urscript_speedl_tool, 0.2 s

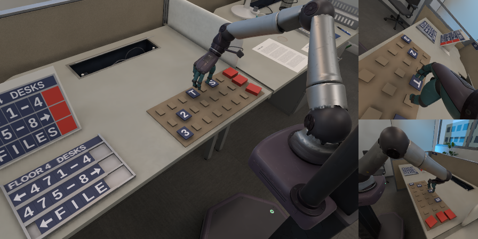R 180 724 924, -1 100 0, -74 -1 -68, 48, tips 15 15 124, 24 78 126, 6 78 125, -10 40 66, -22 39 60. Base. Camera 794, 7 72 69, 99 -10 0

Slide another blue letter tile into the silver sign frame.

speedl(in_tool([-0.039, -0.199, 0.003, 0.00, 0.00, 0.00]), a=5)
rq_move(129)
set_thumb([0.000, 0.000, 0.000])
set_index([0.000, 0.000, 0.000])
set_middle([0.000, 0.000, 0.000])
set_ring([0.000, 0.000, 0.000])
set_little([0.000, 0.000, 0.000])
set_base([0.000, 0.000, 0.00])
